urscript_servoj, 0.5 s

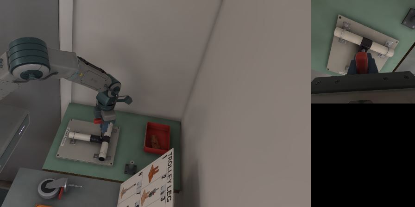R joints 14 37 48 110 -36 49 -157, 495 180 105, -1 0 -100, 50 -87 -1, 17. Torso joints 498. Base. Camera 622 -705 1041, 5 76 -65, 98 10 19
servoj([0.2525, 0.6527, 0.8404, 1.9264, -0.6268, 0.8576, -2.7401])
rq_move(215)
set_torso([0.498])
set_base([0.000, 0.000, 0.0000])

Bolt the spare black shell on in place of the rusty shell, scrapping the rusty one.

servoj([0.1860, 0.6121, 0.7388, 1.9294, -0.5491, 0.8186, -2.3963])
rq_move(254)
